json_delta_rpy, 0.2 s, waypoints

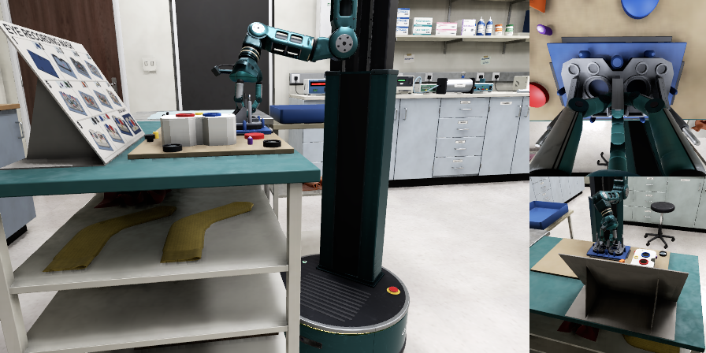R 301 -198 926, 3 -4 -100, -97 -25 -2, 2, tips 0 -11 152, 10 6 153, -5 3 152. Base. Camera 1155 508 1014, -78 -58 -26, -59 80 -1

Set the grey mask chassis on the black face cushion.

{"arm": {"position": {"x": 0.5, "y": -0.1, "z": -0.9}, "rotation": {"roll": 0.1, "pitch": 0.0, "yaw": 0.0}, "grip": 0.07, "thumb": {"thumb_x": 0.0, "thumb_y": -4.0, "thumb_z": -1.0}, "index": {"index_x": 2.9, "index_y": 1.5, "index_z": -0.9}, "middle": {"middle_x": -4.0, "middle_y": 2.6, "middle_z": -1.2}}, "base": {"forward": 0.7, "left": 0.0, "turn_left": 0.0}}
